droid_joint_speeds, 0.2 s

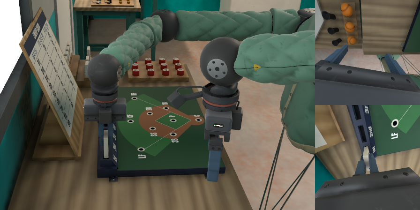R joints 90 -6 -88 78 -91 92 -20, 705 345 918, 0 0 -100, -97 -23 0, 11. L joints 34 125 -33 130 116 -76 17, 419 592 1062, 0 0 -100, 0 -100 0, 110. Torso joints 566. Base. Camera 457 1313 1538, 10 -89 -45, -99 -13 4

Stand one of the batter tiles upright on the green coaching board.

[-0.06, 0.00, -0.05, 0.00, -0.05, -0.06, 0.00, 1.00, 0.00, 0.00, 0.00, 0.00, 0.00, 0.00, 0.00, 0.00, 0.000, 0.000, 0.000, 0.00]
